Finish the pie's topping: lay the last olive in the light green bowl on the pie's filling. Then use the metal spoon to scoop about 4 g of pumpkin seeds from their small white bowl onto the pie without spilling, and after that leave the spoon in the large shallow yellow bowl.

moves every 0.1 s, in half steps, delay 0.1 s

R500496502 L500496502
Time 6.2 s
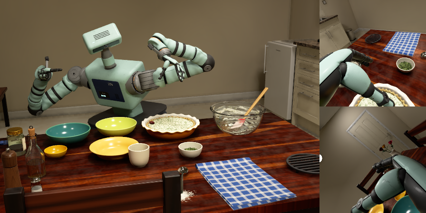C515 R368579707585483450449499414081t513490603i518589604m503590605e316645787 L508585682482587454406499535081t513510603i518411604m503411605e555578739

R502490504e496488506 L502490504
R502476506498500500500e491462521 L502478506498500500500e506482496
R504458508e494440530 L504462508e509466489
R502446508498500502500e498428532 L504450508498500502500e509452483
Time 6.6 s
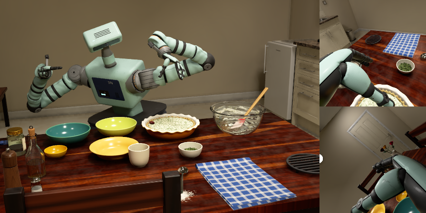C515 R368573708585482450449498414081t513490603i518589604m503590605e314637790 L508581682482586453406499535081t513510603i518411604m503411605e556574738

R502442506e500424528 L502442506e507444480
R500452502e503436524 L500452502e507446482
R498460500e507444522 L500460500e507452486
R498462500e509450521 L502458504498500500500e508456494
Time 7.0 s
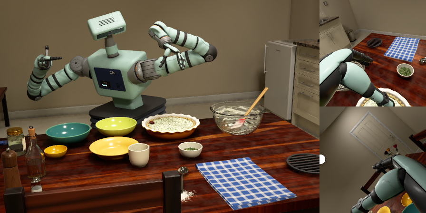C515 R369562709585483450449498414081t513490603i518589604m503590605e315622796 L509570683481586452406498535081t513510603i518411604m503411605e558563736

R500460500e507448520 L507448514496500502500e510458505
R500462500e507446520 L511442521494502504500e511458513
R498466502502500498500e507448522 L511446521494500504500e513460515
R496478500e509456523 L509460516496500502500e510466507
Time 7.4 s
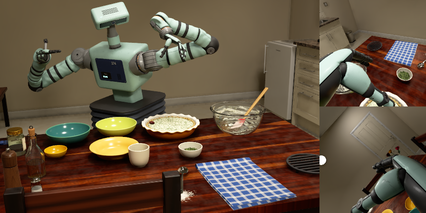C515 R368554708585482450449498414081t513490603i518589604m503590605e317610800 L511558686479584449406497535081t513510603i518411604m503411605e560554739

R496492496e507476514 L502480508498500500500e506482500
R498500496e502494504 Le502494498
hold
L500496500
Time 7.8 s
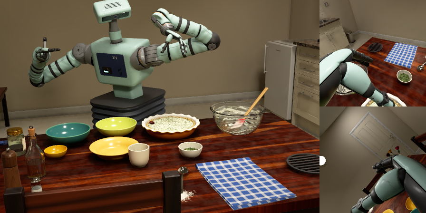C515 R368554707585482450449499414081t513490603i518589604m503590605e318607802 L511556686479583449406497535081t513510603i518411604m503411605e561551739

hold
hold
L502496504
L500502500500500504500
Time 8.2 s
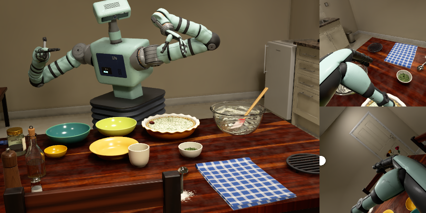C515 R368554707585482450449499414081t513490603i518589604m503590605e318607802 L511556686478583449406497535081t513510603i518411604m503411605e561551739

L498508496502500506500
L498514494506498508500
L496520492507498512500
L493524490507498516500e501520486
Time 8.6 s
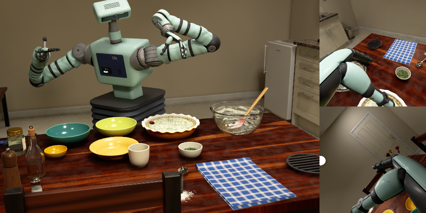C515 R368554707585482450449499414081t513490603i518589604m503590605e318607802 L510560685473583452406490534081t513510603i518411604m503411605e561555736

L491530488511498517500e501520486
L485538487513498519500e499526478
L479544483513498521500e496532472
L475546481516496525500e496534470
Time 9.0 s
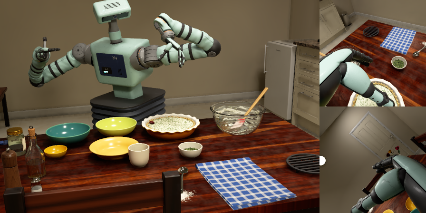C515 R368554707585482450449499414081t513490603i518589604m503590605e318607802 L506569681462583459409473530081t513510603i518411604m503411605e561561732

L467550484520496527500e494534466
L459554486522496527500e492534462
L451556487522496529500e488538459
R500496504500500500500 L443556489524496529500e485536457
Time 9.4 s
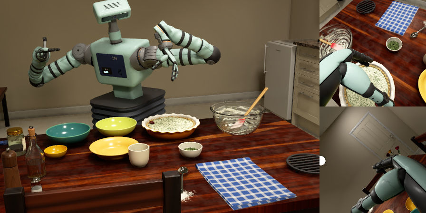C515 R368554707585482450449499414081t513490603i518589604m503590605e318607802 L496582677446579471416450521081t513510603i518411604m503410605e559569724

L438556494528494528500
L432554500532492528500
L426554506534492526500
L422552511535490524500
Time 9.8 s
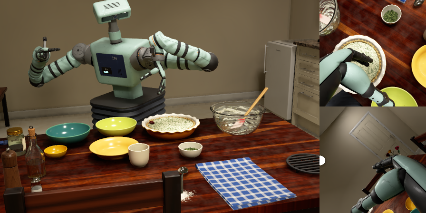C515 R368554707585483450449499414081t513490603i518589604m503590605e318607802 L480596677431571486428431501081t513510603i518411604m503410605e554575713

R500496504500500500500 L423548517539486522500
L425544522541482518500
L428542528543480513500
R500498502 L432540532545478507500e463512452
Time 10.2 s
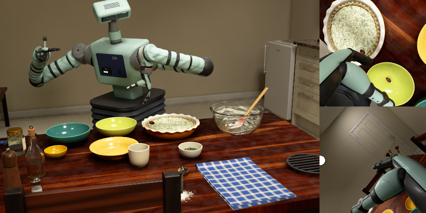C515 R368554707585483450449499414081t513490603i518589604m503590605e318607802 L463607682424565498439427469081t513510603i518411604m503410605e547578702

L436536534544474503500e463502456
L444532533544470497500e466496460
L452528535546468491500e466490462
L460526532545466487500e466486466
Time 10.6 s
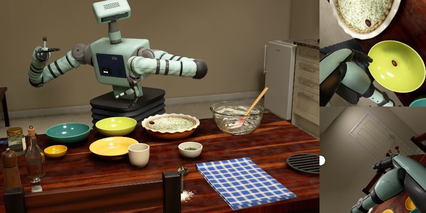C515 R368554707585483450449499414081t513490603i518589604m503590605e318607802 L450615689426567504448446434081t513510603i518411604m503410605e538577692

L466524528541464484500e468484470
L473524526539462480500e472480474
L479522523539460478500e475478477
L485518517535458476500e475478481
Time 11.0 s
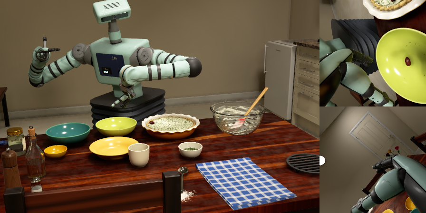C515 R368554707585483450449499414081t513490603i518589604m503590605e318607802 L444622695436577506466478408081t513510603i518411604m503410605e532573686

L489516513533458474500e481478485
L493516510531460474500e479476485
L496514506527462474500e485476489
L500512502523462475500e490476493
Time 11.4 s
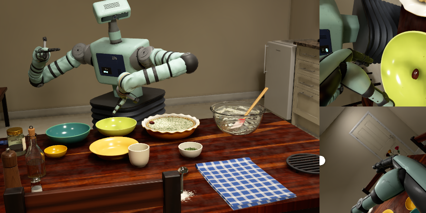C515 R368554707585483450449499414081t513490603i518589604m503590605e318607802 L442626697451587507495505400081t513510603i518411604m503410605e528567684

L502510500521464477500e486478493
L502508500519468479500e490484495
L502506498515472481500e490486495
L504506498513474483500
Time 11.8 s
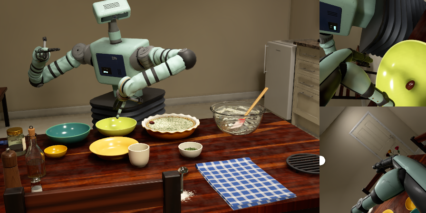C515 R368554707585483450449499414081t513490603i518589604m503590605e318607802 L443629696465593509523518404081t513510603i518411604m503410605e526563683

L504504498511478487500e496494498
L502502498507484490500
L502500500506488492500e494492496
L502500500
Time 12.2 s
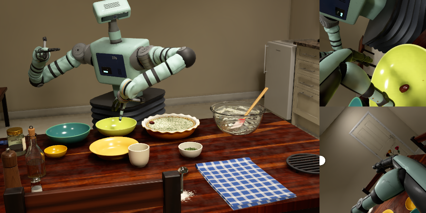C515 R368554707585483450449499414081t513490603i518589604m503590605e318607803 L444630695472595512538522410081t513510603i518411604m503410605e525561683

L500498500500498500500
hold
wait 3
L502496504
L502494504
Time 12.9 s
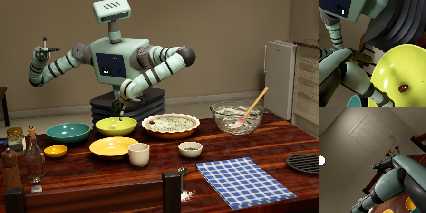C515 R368554707585483450449499414081t513490603i518589604m503590605e318607802 L444630695472595512538522410081t513510603i518411604m503410605e526561683

L500494504
hold
hold
L498508502498504498500t500498501i500502501m500502500
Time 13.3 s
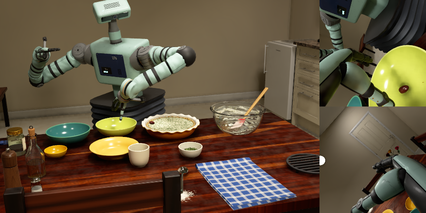C515 R368554707585483450449499414081t513490603i518589604m503590605e318607802 L444630695472595512538522410081t513510603i518411604m503410605e526560683

L498518502494506496500t500493501i500507501m500508500
L496522502492506496500t500489501i500511501m500512500
L496522502494506498500t500487500i500512500m500512500
L496522502494506498500t500488500i500511500m500512500
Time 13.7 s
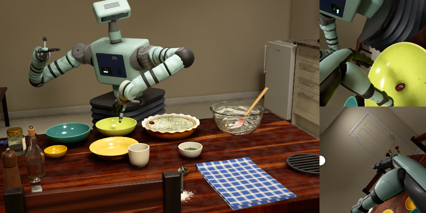C515 R368554707585483450449499414081t513490603i518589604m503590605e318607802 L443635695474596509535518408069t513502605i518420606m503420605e523563681

L496522502492508496500t500488500i500511500m500512500
L498522502492508496500t500487500i500512500m500512500
L498522502494506498500t500488500i500511500m500512500
L498522502494504498500t500497500i500501500m500501500
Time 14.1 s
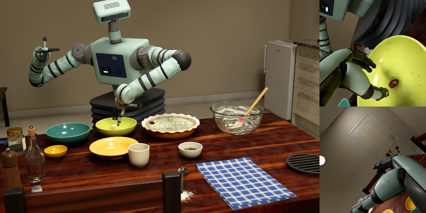C515 R368554707585483450449499414081t513490603i518589604m503590605e318607802 L442640695476597505530513405040t513487605i518434605m504434605e520565679

L498520502494504498500t500493499i500503499m500502499
L498516502496504498500t500498500i500503500m500503500
L498514502t500499500i500503500m500502500
L500512502t500496500i500505500m500503500
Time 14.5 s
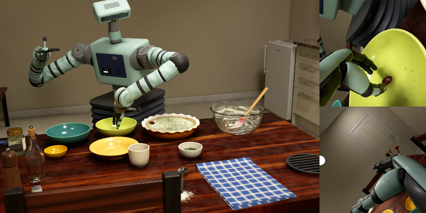C515 R368554707585483450449499414081t513490603i518589604m503590605e318607802 L442645695478597503527509404030t513481604i518439605m504439605e517568677

L502512502t500499500i500501500m500501500
L500512502t500495499i500503499m500502499
L500512502t500501500i500499500m500501500
L500510502t500502500
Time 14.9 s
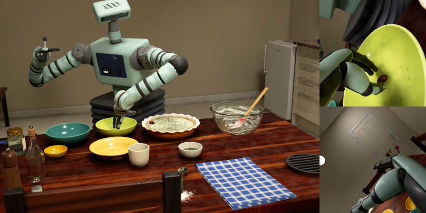C515 R368554707585483450449499414081t513490603i518589604m503590605e318607802 L442649695478597503527509404025t513478604i518442605m504440605e516570677

L500510502t500500501i500501501m500501501
L502506500t500497500i500504500m500504500
L502502502t500496500i500505500m500505500
L500502502t500495500i500506500m500505500
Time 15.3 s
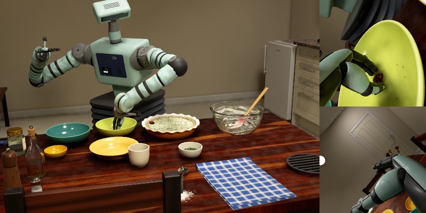C515 R368554707585483450449499414081t513490603i518589604m503590605e318607802 L442651695478597503527509404023t512478604i518443605m504443605e516570677

L500502502i500505500m500505500
Lt501496500i500505500m500505500
Lt501495500i500506500m500505500
Lt501495500i500505500m500505500
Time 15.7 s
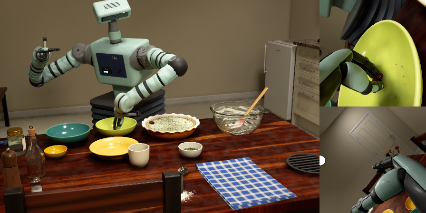C515 R368554707585483450449499414081t513490603i518589604m503590605e318607802 L442651695478597502527509404014t512476605i518449606m504449605e516570677

Lt501494500i500506500m500505500
Lt501497499i500503499m500501499
Lt502492498i500504498m500501499
Lt502488496i499506497m500502498
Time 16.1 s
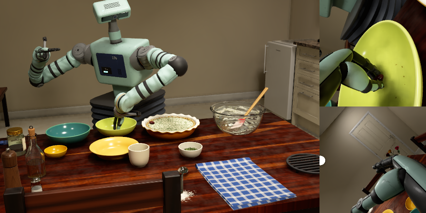C515 R368554708585483450449499414081t513490603i518589604m503590605e318607802 L442651695478597502527509404011t512475605i518453606m504451605e516570677

Lt502487496i499507497
L500498504500498500500t502487496m500504498
L504480504500490500500
L512456501502480500500t502490498m500504499
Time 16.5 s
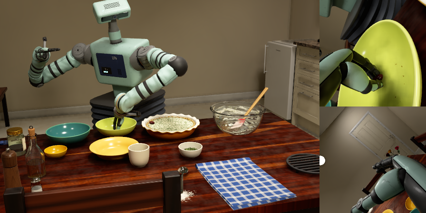C515 R368554707585483450449499414081t513490603i518589604m503590605e318607802 L442650695478598502529508405009t512473604i517453605m503451605e518569677

L530436496502468498500t502492498i500506498m500503499
L548426491500458498500t502491498
L565432488502454500500t502490497i500507498
L579446485502456500500t501488497m500503499
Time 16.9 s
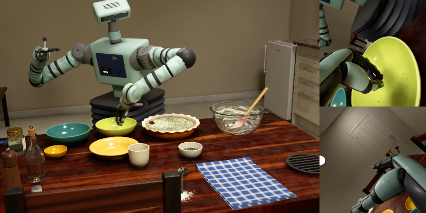C515 R368554707585483450449499414081t513490603i518589604m503590605e318607803 L450637693479598496553508416009t512474605i518453605m503452605e533557690

L589460481502458498500t501488496i499508497
L593472478502458498500
L595484478502460498500m501504498e541460586
L595492478502460498500
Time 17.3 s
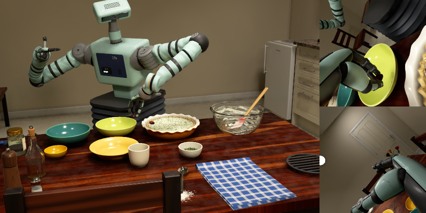C515 R368554707585483450449499414081t513490603i518589604m503590605e318607802 L470629688482598491578509438008t512473604i517453606m503451605e546545710

L595502480502458500500
L593512480502456500500
L583524481502456498500
L571532484502456498500
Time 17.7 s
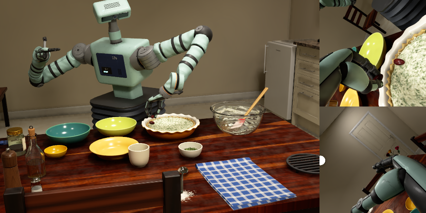C515 R368554707585483450449499414081t513490603i518589604m503590605e318607802 L491631683485598487594510468008t512473604i517453605m504452605e550541723

L552534491502462498500e509510516
L530532496502468498500
L514526499500476498500
L508520500500484498500t501491498i500506498m500503499
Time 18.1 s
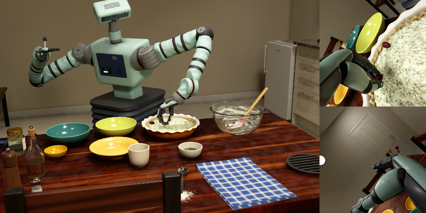C515 R368554707585483450449499414081t513490603i518589604m503590605e318607802 L501639681490598485599509495008t512473604i517453605m504452605e551543725

L504510502500492500500t500497499i500502499m500501499
Lt500501500i500499500m500499500
Lt500501500i500499500m500499500
Lt500502500i500498500m500498500
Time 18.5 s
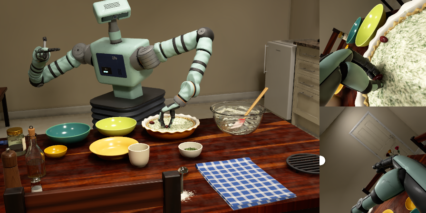C515 R368554707585483450449499414081t513490603i518589604m503590605e318607802 L502641681491598485600509500011t511474604i518451606m504450605e552544725

Lt500503500i500498500m500498500
Lt501507500i499493500m500494500
Lt501508500i500492500m500494500
Lt502508501
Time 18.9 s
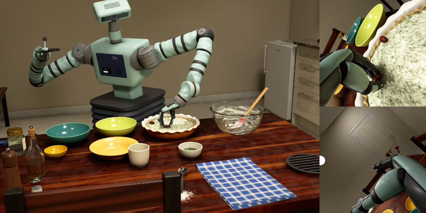C515 R368554707585483450449499414081t513490603i518589604m503590605e318607802 L502641681491598485600509500018t511477604i517447606m504446605e551544725

Lt502504501
Li500499500
Lt501501500
hold
